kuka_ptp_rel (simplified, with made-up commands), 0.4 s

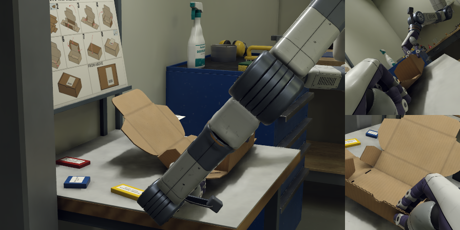R joints 1 38 -47 127 9 -54 57, 370 -48 83, -1 41 -91, 98 19 7, 0, tips 15 40 124, 20 52 126, 4 52 125, -12 48 121, -28 50 109. L joints 28 55 -76 64 -7 78 40, 379 250 29, 5 -77 -64, -4 64 -77, 0, tips 21 -44 80, 18 -45 123, 6 -43 74, -10 -41 66, -22 -39 59. Torso joints 802. Base. Camera -64 1410 477, 40 -89 -22, -91 -41 1

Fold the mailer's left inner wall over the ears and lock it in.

R: PTP_REL {A1 0.51, A2 -0.88, A3 -0.90, A4 -4.47, A5 2.41, A6 1.53, A7 -0.85}
R: GRIP(0.2)
R: SET_ring({ring_x -0.9, ring_y 1.5, ring_z 0.2})
L: PTP_REL {A1 0.15, A2 2.20, A3 0.68, A4 4.68, A5 0.81, A6 -1.43, A7 1.20}
L: SET_index({index_x -0.1, index_y -2.3, index_z 1.5})
